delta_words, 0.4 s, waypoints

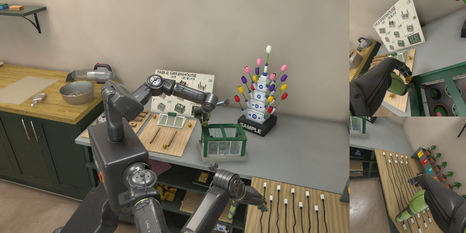R 232 811 682, 0 100 0, 89 0 45, 96, tips 15 -12 123, 21 106 124, 4 106 125, -13 107 122, -28 104 102. L 156 899 1372, 0 100 0, 29 0 -96, 20, tips 15 -30 124, 24 -65 125, 6 -64 126, -9 -40 66, -21 -39 59. Base. Camera 1065, -1 53 85, 100 1 0

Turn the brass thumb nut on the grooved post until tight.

R right 0t500500500 L left 3 near 1 cw 51 close 17t500495499i500502500m500504499r500500495l501499496 B500500500
